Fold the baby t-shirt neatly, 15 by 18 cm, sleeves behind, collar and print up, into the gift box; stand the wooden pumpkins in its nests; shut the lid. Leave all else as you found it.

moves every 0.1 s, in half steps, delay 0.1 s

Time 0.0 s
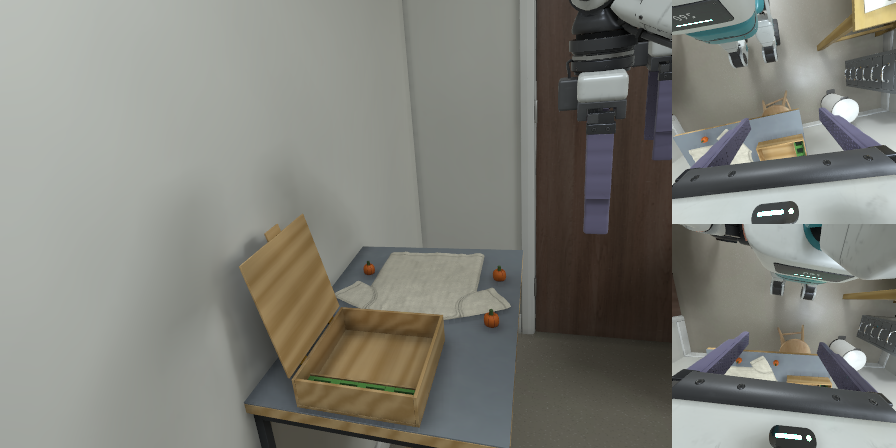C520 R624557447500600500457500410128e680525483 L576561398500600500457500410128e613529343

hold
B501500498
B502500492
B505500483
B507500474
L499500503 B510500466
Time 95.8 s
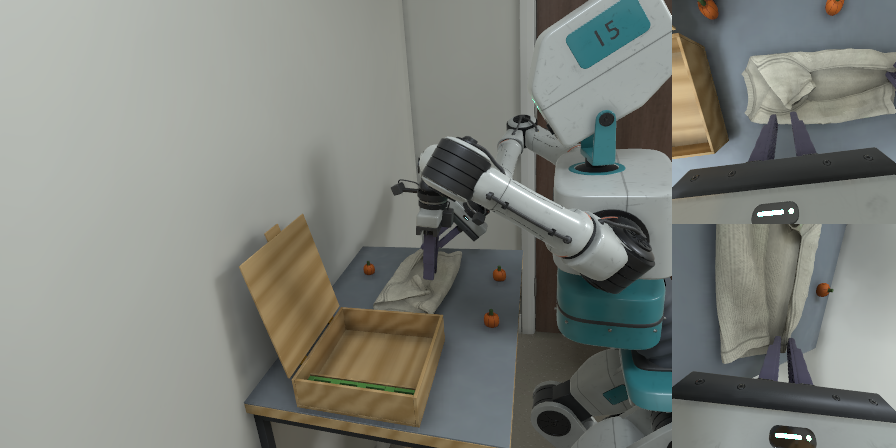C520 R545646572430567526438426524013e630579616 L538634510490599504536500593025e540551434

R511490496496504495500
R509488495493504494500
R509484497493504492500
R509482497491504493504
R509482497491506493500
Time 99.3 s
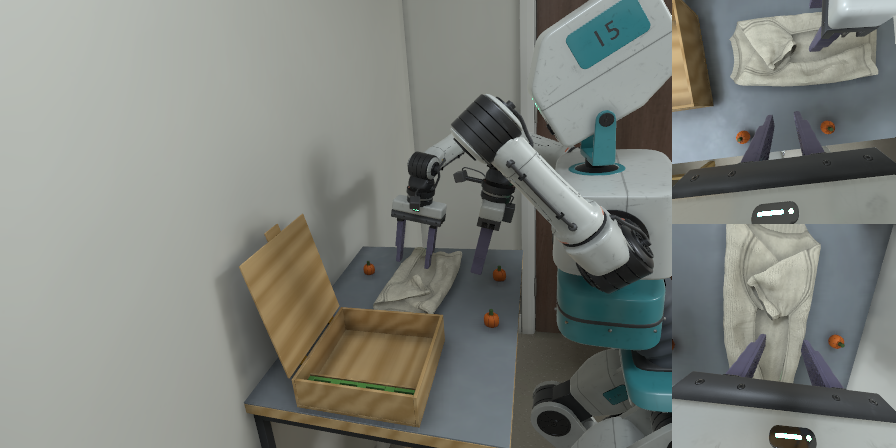C520 R532641543485599508412483545066e597568590 L565632507476597509536500593038e553537438

R492508490 L503500501
R495510493499500498500
R496510495
R497510497
R497510499499500498500
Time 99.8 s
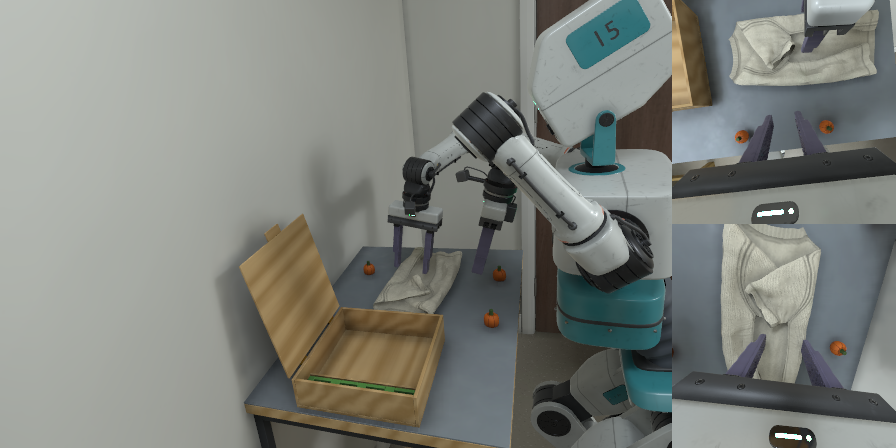C520 R530644541487599507412485546066e594570587 L565632508475597509536500593041e554537439

R497512499
hold
hold
hold
hold
R500506500498500501500
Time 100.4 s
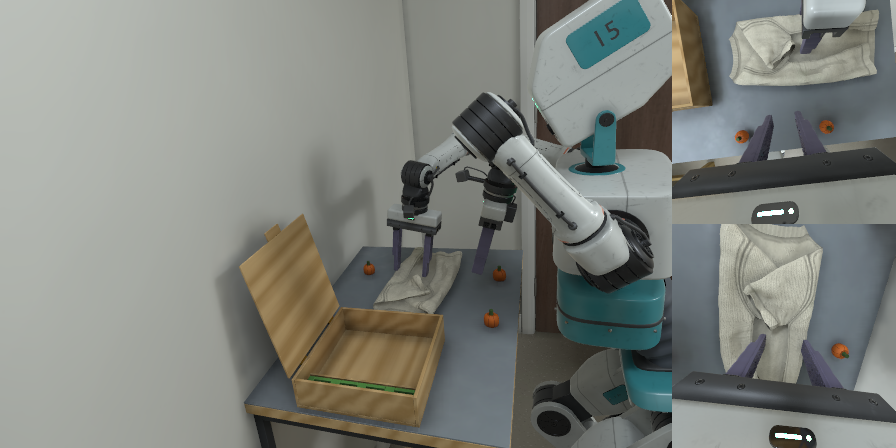C520 R530646541488599507412486546066e593571587 L565632508476597509536500593041e554537439

R500512500498498501500
R501514502
R500514500
R502512499
R502508499
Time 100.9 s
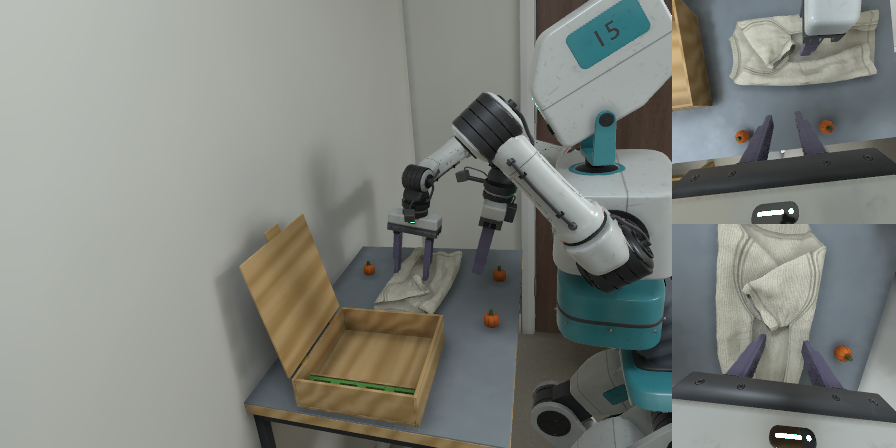C520 R530649541487599506412486545066e593572588 L565632508476597509536500593041e554537439

R500504500
R500504500
R500502500500500500496
hold
hold
hold
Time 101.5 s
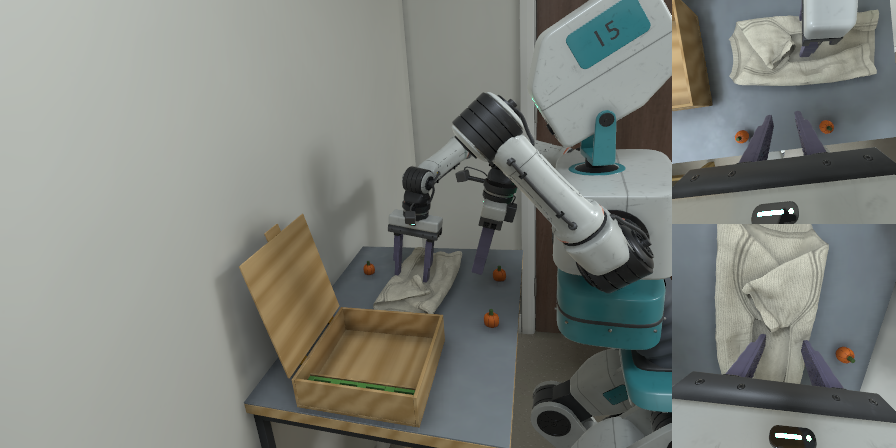C520 R530650540487599506412486545066e593573588 L565632508475597509536500593041e554537439

hold
hold
R500502500500500500496
hold
R502500499501500502496
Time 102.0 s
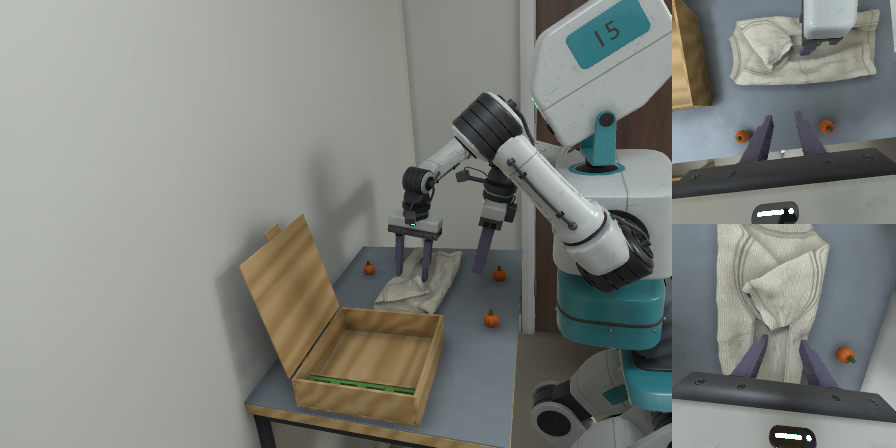C520 R530650540487599506412486545059e593573588 L565632508475597509536500593041e554537439

hold
R502500499501500502494
R504502499501500502500
R506500498501500502495
R506500498501500502500
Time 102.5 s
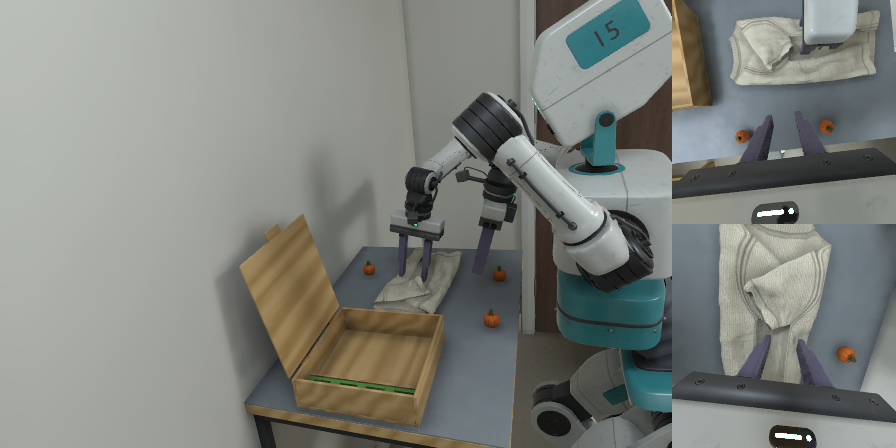C520 R531650540486599507412484545043e593573588 L565632508476597509536500593041e554537439

R504500499501500502497
R503502497501500502500
R503502497501500502497
R504500499501500502500
R504500499
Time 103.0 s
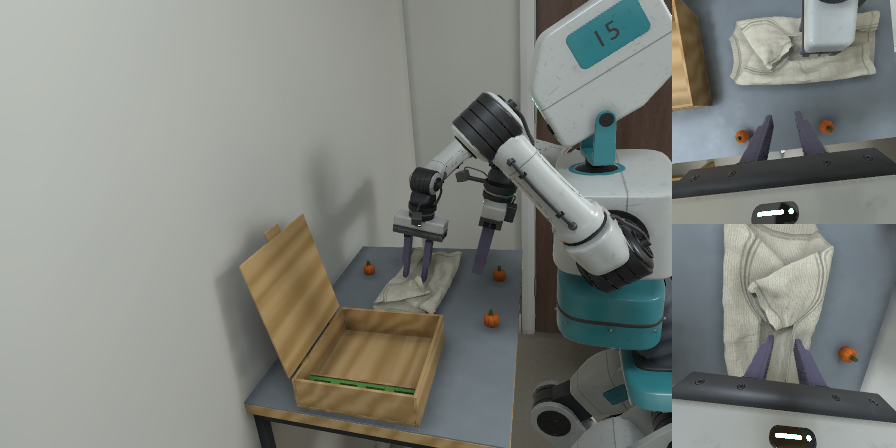C520 R532650540484598507412482545037e594572589 L565632508476597509536500593041e554537439

R504502499503500501500
R504502499
R504500499
hold
hold
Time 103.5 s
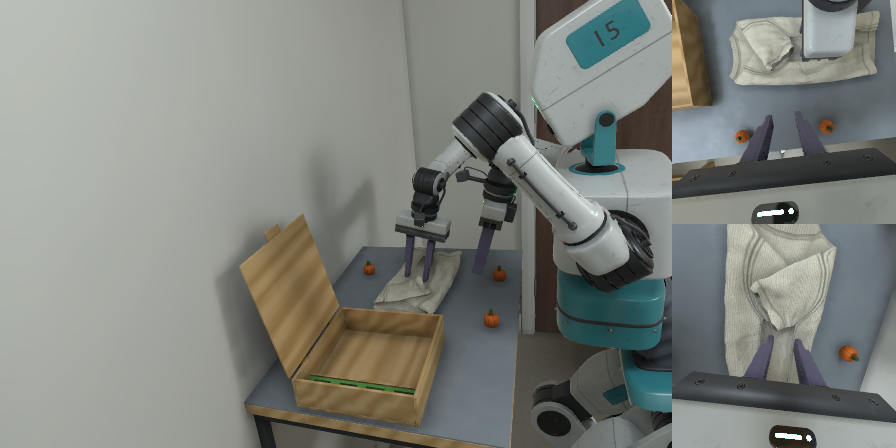C520 R533650539483598508413481545037e594571589 L565632508476597509536500593041e554537439

R500494500501502502500
R500484500 L501500502500502500500
R500480500498504501500 L500500504
R500482500497506499500 L500500504
R499484503497508499500 L498500507
R499486503497510499500 L498500507501500502500
